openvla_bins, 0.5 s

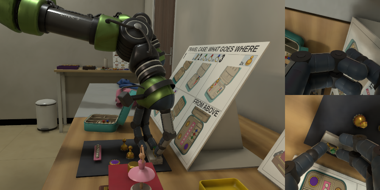R 23 111 475, -2 98 20, -68 -16 72, 13, tips 0 -16 147, 12 17 147, -12 12 146. L 17 -25 807, -21 98 -4, 94 21 26, 0, tips 0 28 145, 12 22 98, -12 22 97. Base. Camera 1040, 3 -98 -20

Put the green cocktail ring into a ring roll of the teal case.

128 128 128 128 128 128 0 128 134 127 128 128 128 128 123 127 128 128 128 128 128 128 1 128 128 128 128 128 128 128 128 128 128 128 128
